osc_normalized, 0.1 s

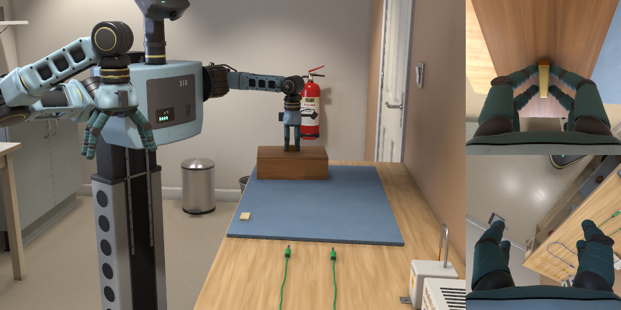R 363 -405 1134, 0 0 -100, 36 93 0, 112, tips 19 -66 131, 19 66 131, -19 66 131, -19 -66 131. L 202 512 936, 0 1 -100, 57 -83 -1, 16, tips 18 17 130, 19 -15 131, -19 -15 131, -19 17 131. Base. Camera 1220 -1093 1393, -61 75 -25, 78 63 -1

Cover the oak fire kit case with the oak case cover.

[0.000, 0.000, 0.000, 0.000, 0.000, 0.000, -1.00, 0.000, 0.000, 0.000, 0.000, 0.000, 0.000, 0.000, 0.000, 0.000, 0.000, 0.000, 0.000, 0.001, -0.002, -0.001, 0.000, 0.000, 0.000, 0.61, 0.000, 0.000, 0.000, 0.000, -0.013, 0.000, 0.000, -0.013, 0.000, 0.000, 0.000, 0.000, 0.000, 0.000, 0.000]
